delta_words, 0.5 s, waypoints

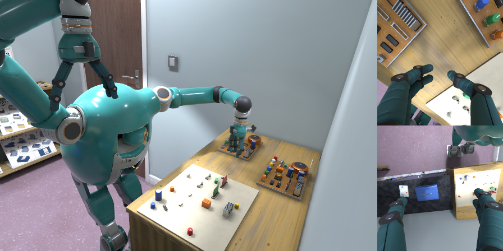R -241 176 542, 0 100 0, 61 0 79, 126, tips 0 -75 146, 12 74 147, -12 74 147. L 249 532 943, 0 100 1, 21 1 -98, 27, tips 0 23 145, 12 -21 147, -12 -21 147. Base. Camera 624, 2 40 92, 100 -5 0

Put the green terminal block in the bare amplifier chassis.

R right 0 tipaway 0 L left 96 down 32 near 124 tipnear 1 cw 30 close 1t500500500i500500500m500500500
